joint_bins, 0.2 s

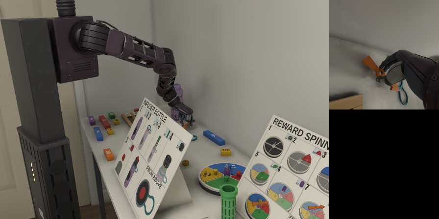R joints 70 2 -125 57 56 -72 133, 547 -60 36, 0 0 -100, 58 -81 0, 19, tips 12 21 105, 20 53 106, 6 53 105, -8 34 51, -18 33 46. Torso joints 749. Base. Camera -424 -1175 596, 57 76 -31, 79 -62 -5

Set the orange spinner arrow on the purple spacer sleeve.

128 128 128 128 128 128 128 14 128 128 128 128 128 128 128 128 128 128 128 128 128 128 128 128 128 128 128
